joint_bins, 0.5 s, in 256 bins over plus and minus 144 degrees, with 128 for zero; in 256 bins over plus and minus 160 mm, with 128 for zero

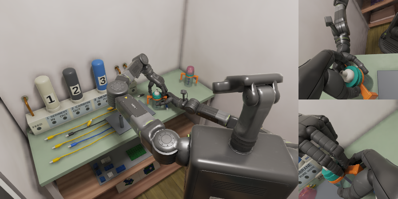R joints 65 -10 -77 58 -136 12 -88, 523 330 917, -18 94 -30, 98 18 0, 51, tips 16 10 125, 22 76 125, 4 76 124, -12 75 121, -28 73 109. L joints 103 51 -100 62 133 -89 -89, 519 334 968, -1 0 -100, 16 99 -1, 53, tips 20 -12 124, 22 -81 125, 5 -79 126, -10 -43 56, -22 -42 51. Torso joints 257. Base. Camera -383 198 1703, 75 15 -65, 19 -98 -1

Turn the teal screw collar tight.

128 128 128 128 128 128 128 94 128 128 128 128 128 128 128 128 128 128 128 128 128 128 128 131 127 130 127 128 124 130 189 126 136 128 129 121 128 128 120 128 128 128 132 128 128 130 128 128 128 128
